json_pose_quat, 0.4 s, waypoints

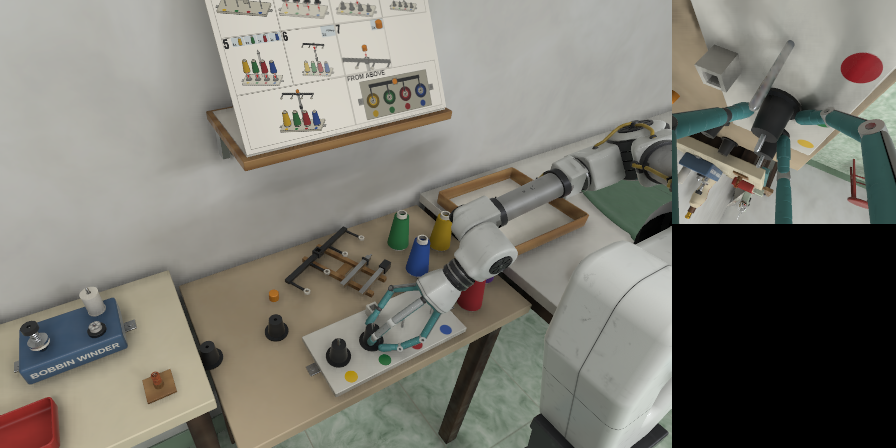R 373 61 41, 19 66 -72, -97 26 -2, 39, tips 0 -42 198, 18 10 200, -13 7 200. Camera -61 409 787, 68 -38 -63, -48 -88 2
{"arm": {"position": [0.373, 0.061, 0.041], "rotation": [0.300, -0.568, 0.734, 0.219], "gripper": 0.039, "thumb": [0.000, -0.042, 0.198], "index": [0.018, 0.010, 0.200], "middle": [-0.013, 0.007, 0.200]}}

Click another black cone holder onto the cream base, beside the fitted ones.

{"arm": {"position": [0.379, 0.085, 0.081], "rotation": [0.281, -0.530, 0.772, 0.212], "thumb": [0.000, -0.045, 0.199], "index": [0.015, 0.009, 0.200], "middle": [-0.014, 0.007, 0.200]}}
